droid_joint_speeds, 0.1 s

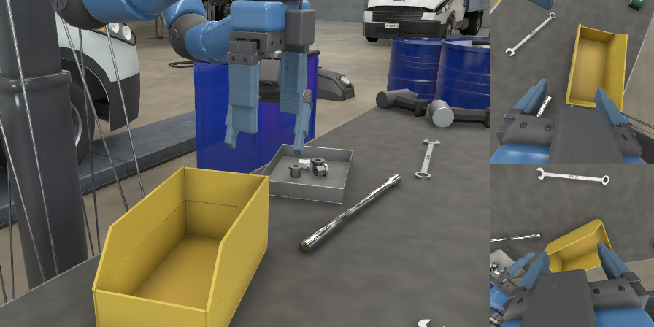R joints 0 49 65 0 -114 0, 683 -216 276, 0 0 -100, 0 -100 0, 94. L joints -21 29 80 27 -85 -48, 603 -96 194, 17 -55 -82, -95 -30 0, 94. Torso joints 818. Camera 969 -695 411, -52 78 -34, 83 56 0

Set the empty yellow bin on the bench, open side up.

done
